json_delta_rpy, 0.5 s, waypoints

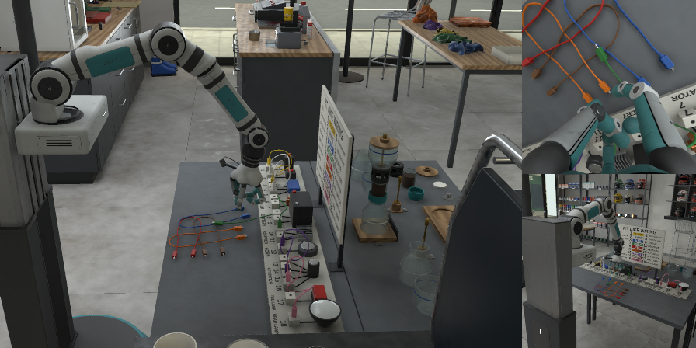R 610 44 90, -21 -5 -98, 97 11 -22, 38, tips 0 28 99, 20 -6 147, 16 21 108, -16 21 108, -19 -6 146. Base. Camera 561 -1636 1022, 6 90 -44, 100 -6 2

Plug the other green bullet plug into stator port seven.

{"arm": {"position": {"x": -19.5, "y": 16.4, "z": -29.9}, "rotation": {"roll": -0.7, "pitch": 18.0, "yaw": 1.3}, "thumb": {"thumb_x": 0.0, "thumb_y": -0.1, "thumb_z": 0.1}, "index": {"index_x": -0.1, "index_y": 0.0, "index_z": 0.0}, "middle": {"middle_x": 0.0, "middle_y": 0.2, "middle_z": 0.4}, "ring": {"ring_x": -0.1, "ring_y": 0.5, "ring_z": 0.5}, "little": {"little_x": -0.6, "little_y": -0.4, "little_z": 0.1}}}
